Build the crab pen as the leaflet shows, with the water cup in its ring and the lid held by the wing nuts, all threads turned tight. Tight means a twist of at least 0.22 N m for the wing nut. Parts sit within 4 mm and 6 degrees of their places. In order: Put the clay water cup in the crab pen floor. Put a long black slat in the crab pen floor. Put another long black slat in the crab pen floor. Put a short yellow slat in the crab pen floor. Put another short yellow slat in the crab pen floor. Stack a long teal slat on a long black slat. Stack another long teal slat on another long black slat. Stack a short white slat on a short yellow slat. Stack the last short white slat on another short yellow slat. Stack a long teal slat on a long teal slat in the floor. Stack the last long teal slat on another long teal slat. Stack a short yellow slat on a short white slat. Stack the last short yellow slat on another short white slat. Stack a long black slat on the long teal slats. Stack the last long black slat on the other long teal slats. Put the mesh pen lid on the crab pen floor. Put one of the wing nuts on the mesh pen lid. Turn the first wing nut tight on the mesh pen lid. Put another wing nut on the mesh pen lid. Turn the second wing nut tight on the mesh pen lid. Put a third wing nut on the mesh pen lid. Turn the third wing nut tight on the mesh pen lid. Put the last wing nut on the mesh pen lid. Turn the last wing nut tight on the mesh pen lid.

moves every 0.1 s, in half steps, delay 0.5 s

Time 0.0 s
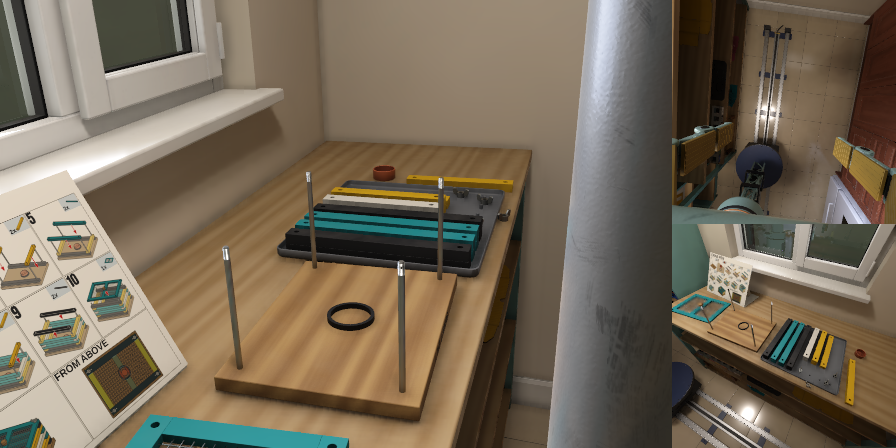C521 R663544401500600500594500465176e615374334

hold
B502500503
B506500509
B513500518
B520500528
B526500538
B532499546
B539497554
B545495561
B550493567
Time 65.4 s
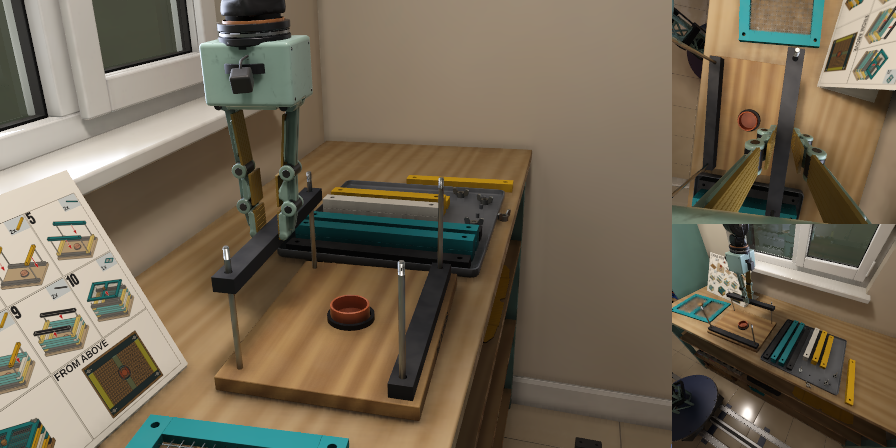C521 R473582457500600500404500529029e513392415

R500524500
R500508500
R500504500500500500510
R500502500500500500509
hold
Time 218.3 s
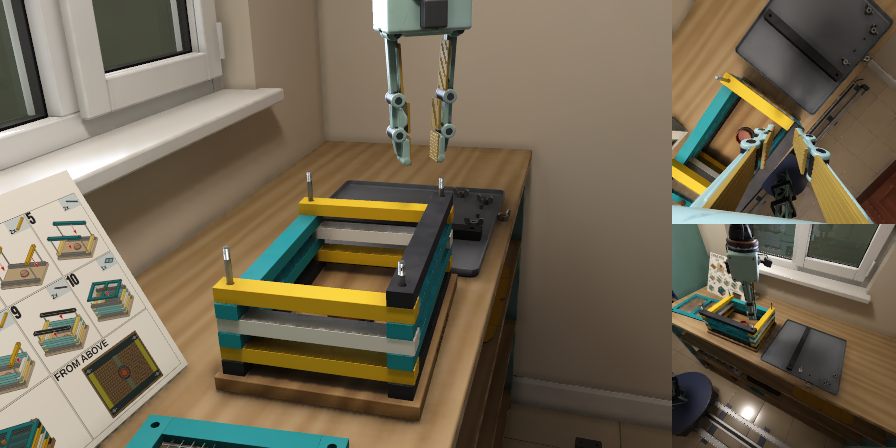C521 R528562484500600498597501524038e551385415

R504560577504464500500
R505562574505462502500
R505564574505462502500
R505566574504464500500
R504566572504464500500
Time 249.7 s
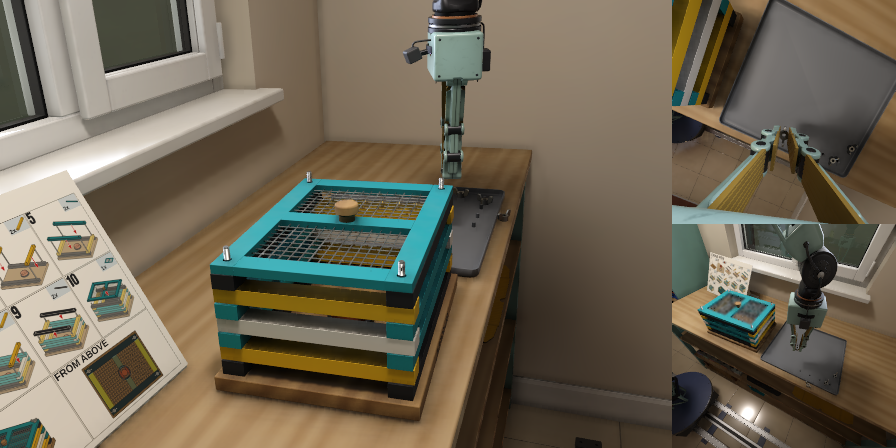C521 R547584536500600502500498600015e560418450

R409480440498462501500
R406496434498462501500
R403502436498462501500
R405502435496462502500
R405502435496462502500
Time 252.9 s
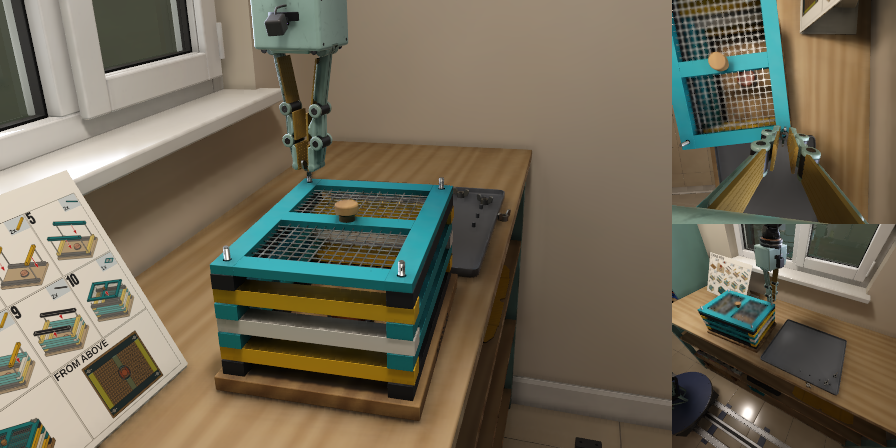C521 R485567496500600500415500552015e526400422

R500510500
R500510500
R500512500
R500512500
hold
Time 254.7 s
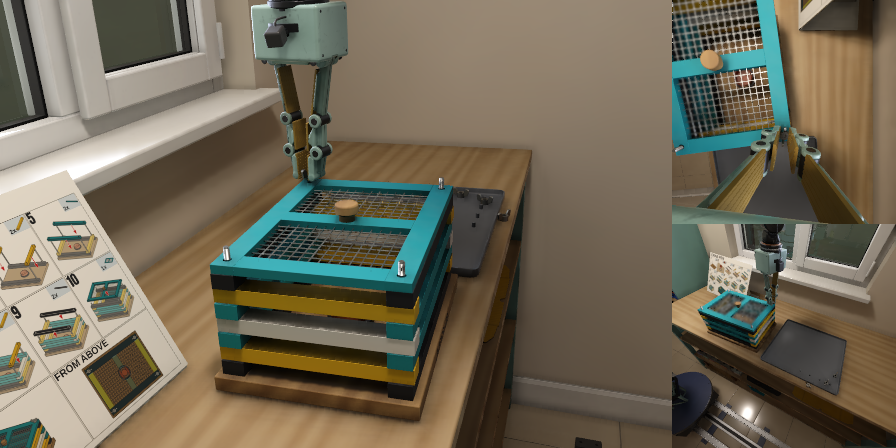C521 R485571496500600500420500560015e525402424

R500498500500586500500
R500498500500584500500
R500498500500584500500
R501498502500584500500
R501498502500584500500
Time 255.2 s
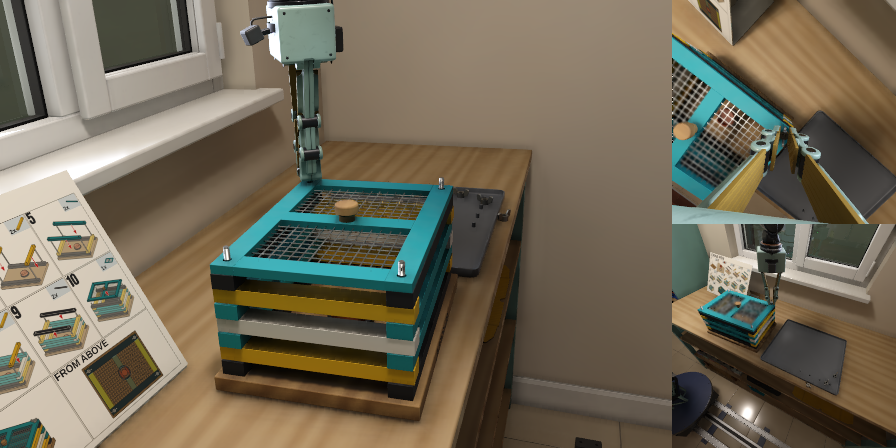C521 R485571496500600500493500600015e525402424

R501498502500584500500
R500498500500584500500
R500498500500584500500
R500498500500584500500
R501498502500584500500
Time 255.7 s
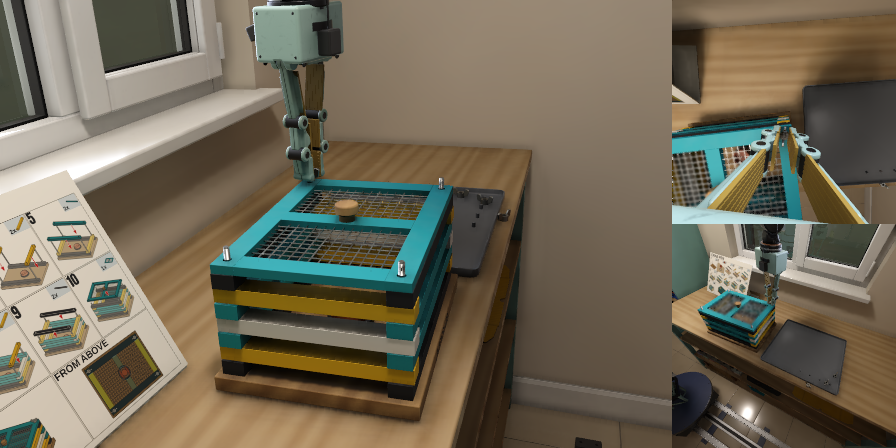C521 R485571496500600500559500581015e524402424

R501498502500586500500
R501498502501586502500
R500498500500584500500
R500498500500584500500
R500498500500584500500
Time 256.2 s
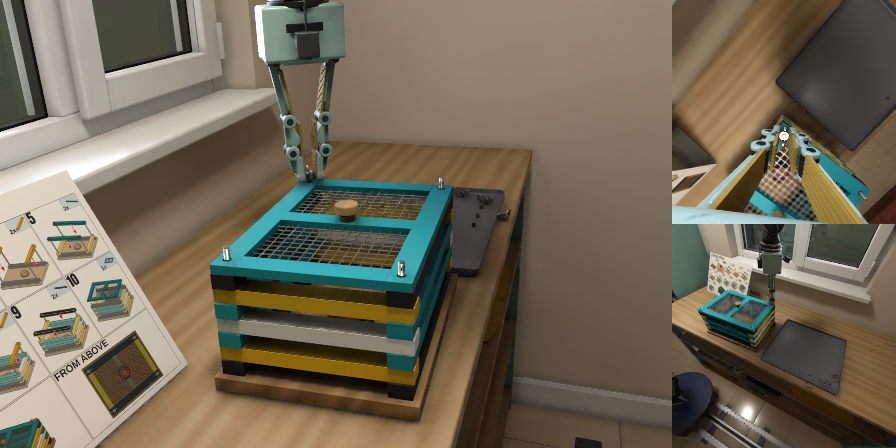C521 R485571496500600500599500516015e524402424

R501498502500584500500
R501498502500584500500
R501498502502584499500
R500498500502584499500
R500498500500586500500
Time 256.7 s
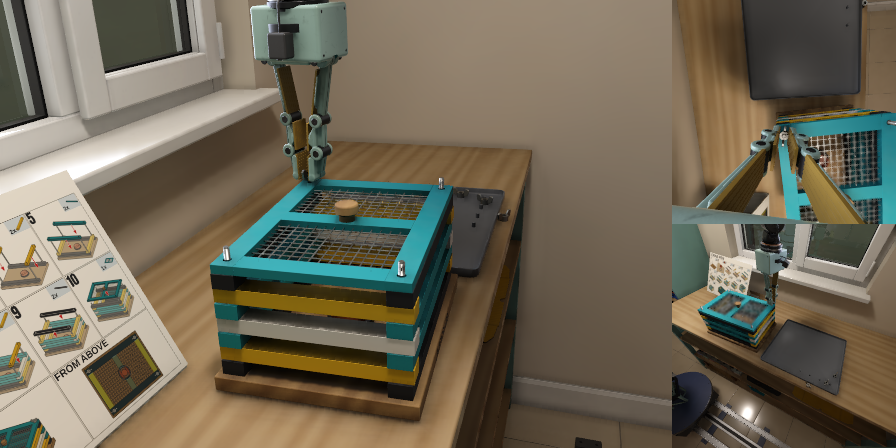C521 R485571496500600500576500435015e525402424

R501498502501586502500
R501498502501584502500
R501498502502584499500
R501498502500584500500
R500498500500584500500
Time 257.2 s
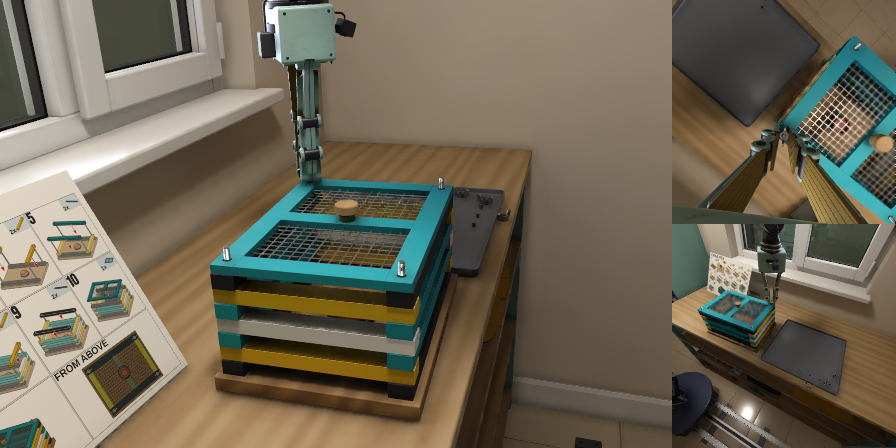C521 R485571496501600500509500400015e524402424

R501498502500548500528
R500498500500482500500
R501500502500432500500
R500500500500414500500
R497502499500414500500
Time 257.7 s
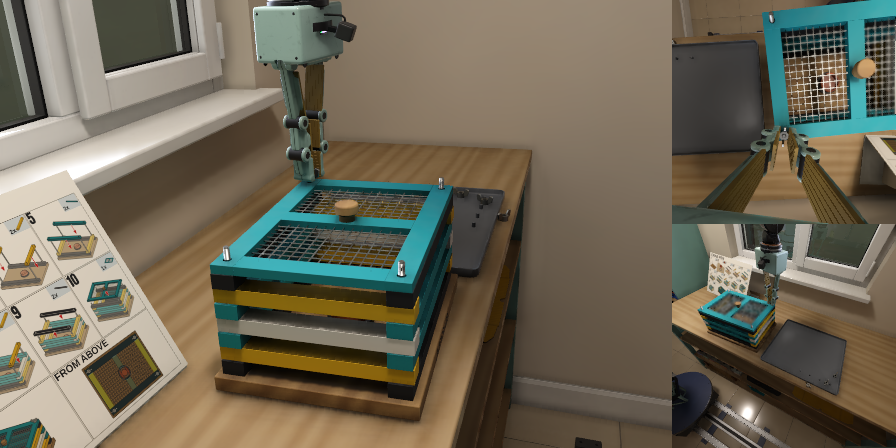C521 R485571496500600500442500418015e525402424

R500500500500416500500
R500500500500416500500
R500500500500416500500
R500500500500416500500
R500500500500416500500
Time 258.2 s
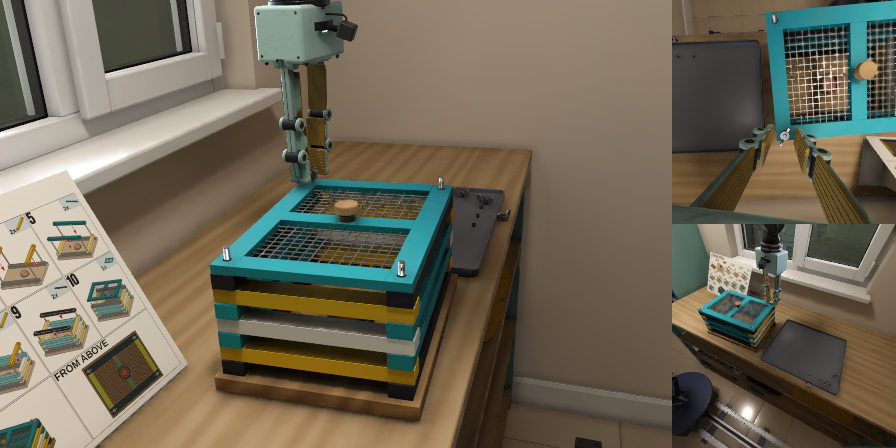C521 R485571496500600500457500409044e525402424

R500502500500416500500
R502502499500416500500
R500500500500416500500
R500500500500416500500
R500500500500416500500
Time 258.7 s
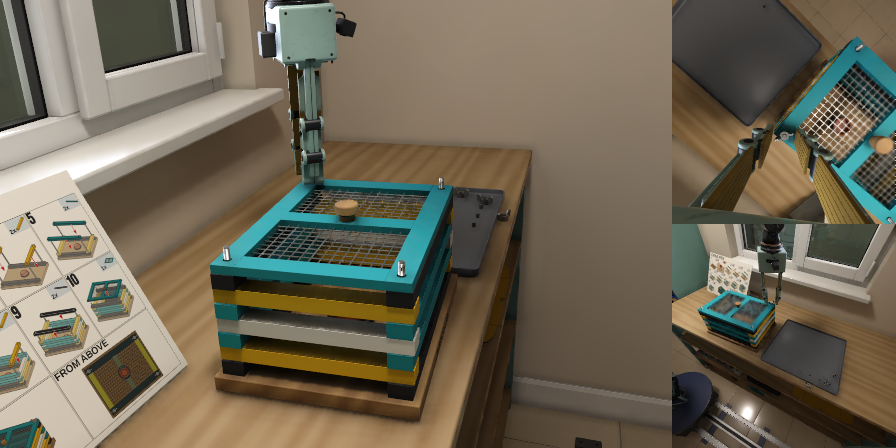C521 R485571496500600500534500406044e524402424

R500500500500416500500
R500500500500418500500
R500500500500418500500
R500500500500416500500
R500500500500416500500
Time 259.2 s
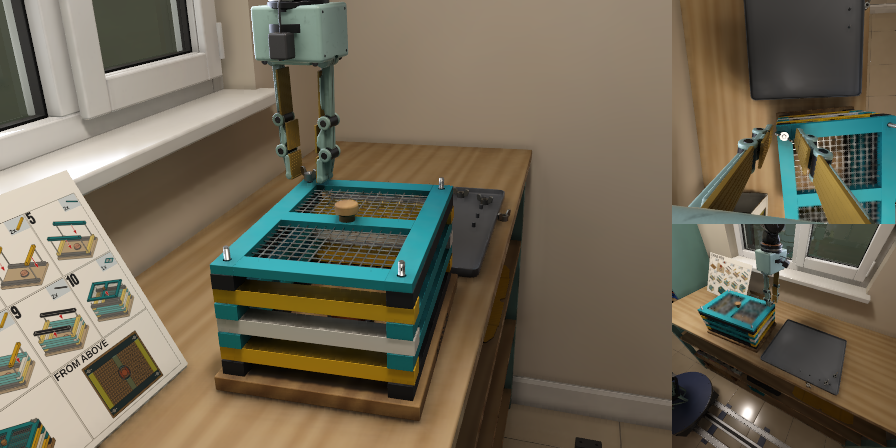C521 R485571496500600500593500464044e524402424

R500500500500416500500
R500500500500416500500
R500500500500416500500
R500500500500416500500
R500500500500416500500
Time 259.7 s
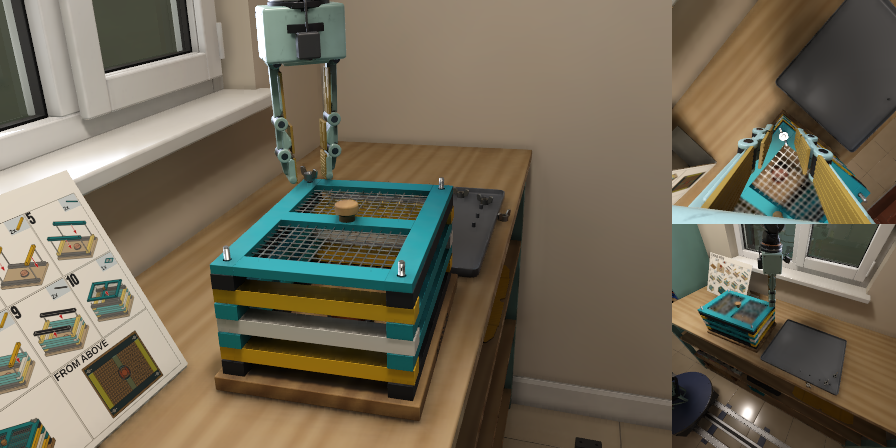C521 R485571496500600500592500540044e525402424

R500502500500416500500
R500502500500416500500
R500500500500416500500
R500500500500418500500
R500500500500418500500
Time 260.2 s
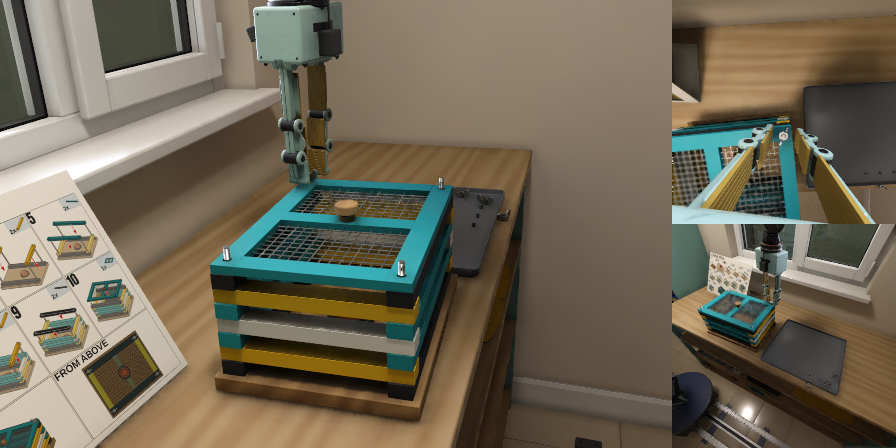C521 R485571496500600500544500590044e525402424

R500500500500416500500
R500500500500416500500
R500500500500416500500
R500500500500416500500
R500500500500416500500
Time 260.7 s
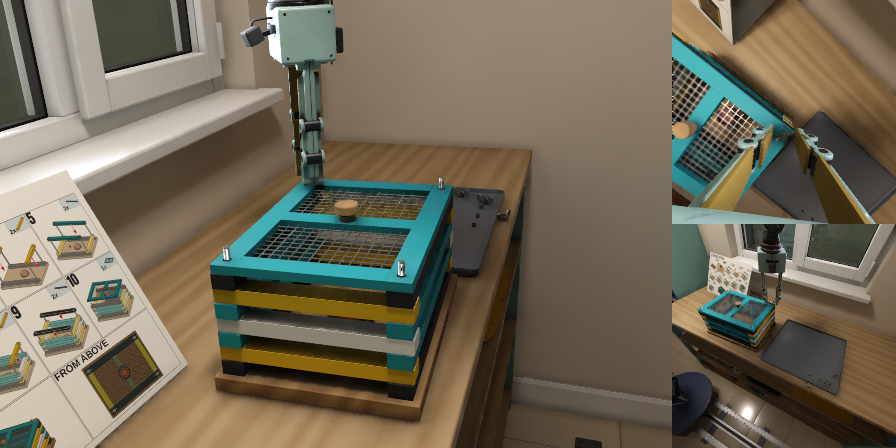C521 R485571496500600500462500592044e524402424

R500500500500416500500
R500502500500416500500
R500500500500420500460
R500500500500436500460
R500500500500456500460
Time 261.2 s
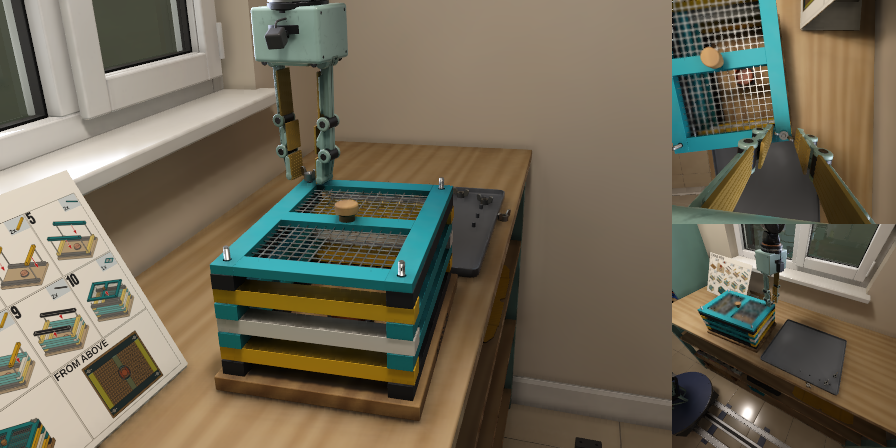C521 R485571496500600500411500546044e524402424

R500500500500478500460
hold
hold
hold
hold
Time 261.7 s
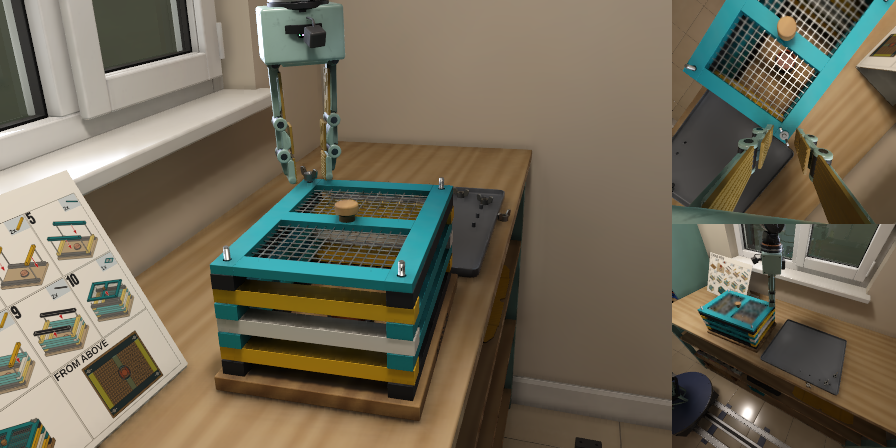C521 R485571496500600500403500476040e524402424

R502500499500534500500
R502500499500568500500
R500500500500582500500
R500500500500584500500
R500500500500584500500
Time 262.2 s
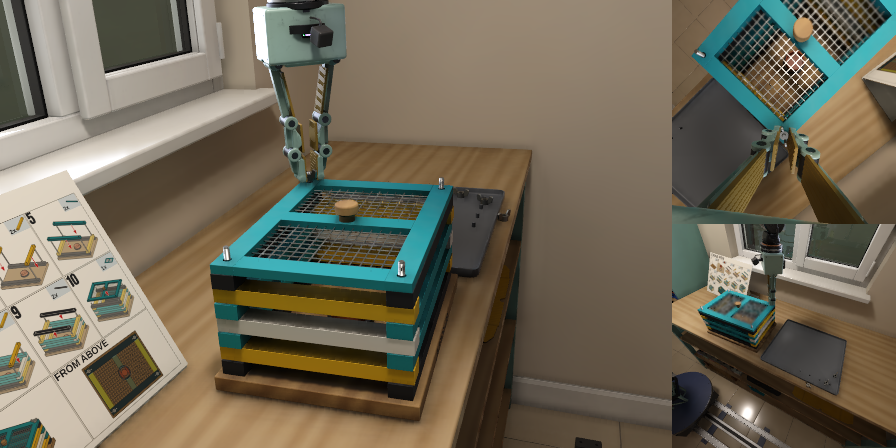C521 R485572496500600500406500466015e524402424

R500500500500582500500
R500500500500582500500
R500500500500582500500
R500500500500584500500
R500500500500584500500
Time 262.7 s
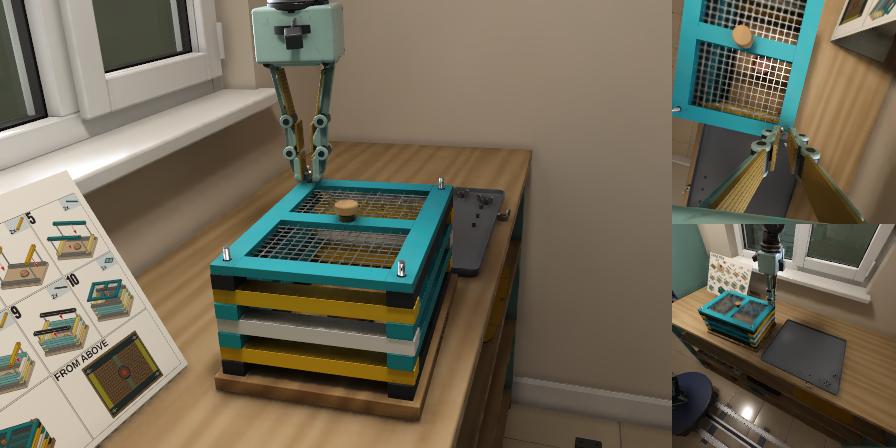C521 R485572496500600500404500528015e524402424

R498500501500582500500
R498500501500582500500
R498500501500582500500
R498500501500582500500
R498500501500582500500
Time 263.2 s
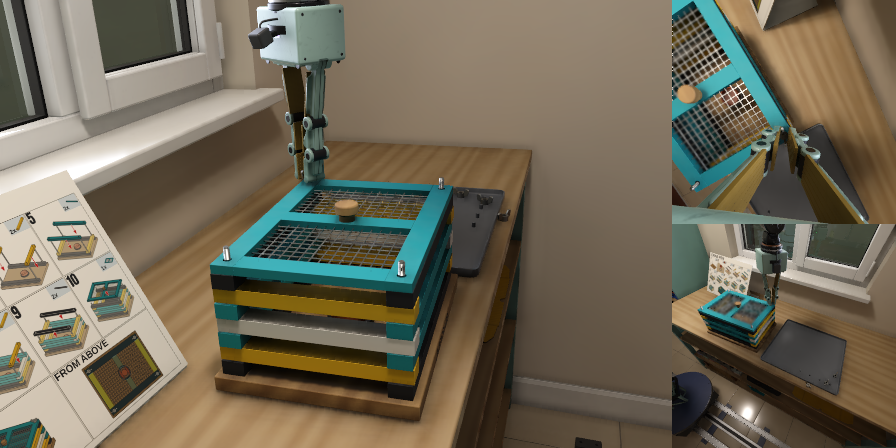C521 R485572496500600500457500590015e524402424

R498500501500584500500
R498500501500584500500
R498500501500582500500
R499500503500582500500
R499500503500582500500
